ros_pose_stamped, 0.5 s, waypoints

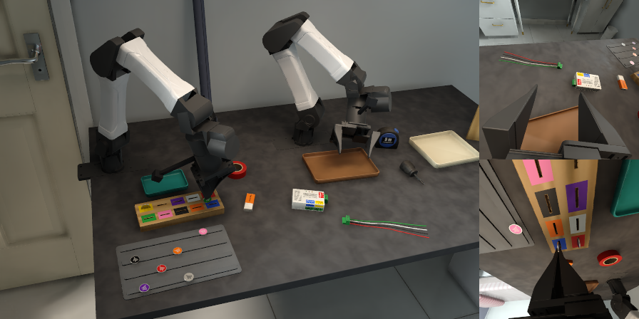R 311 -74 57, -2 32 -95, -100 -8 -1, 1. L 300 342 118, 75 -37 -56, -43 -90 2, 75. Camera 1180 -256 853, -76 23 -61, 27 96 3
right_pose: {position: {x: 0.3106, y: -0.0740, z: 0.0572}, orientation: {x: -0.727, y: 0.668, z: 0.116, w: 0.111}}
right_gripper: {position: 0.0010}
left_pose: {position: {x: 0.2995, y: 0.3421, z: 0.1182}, orientation: {x: 0.862, y: -0.190, z: 0.457, w: 0.111}}
left_gripper: {position: 0.0750}

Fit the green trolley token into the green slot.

right_pose: {position: {x: 0.3195, y: -0.1712, z: 0.0650}, orientation: {x: -0.727, y: 0.670, z: 0.101, w: 0.111}}
right_gripper: {position: 0.0000}
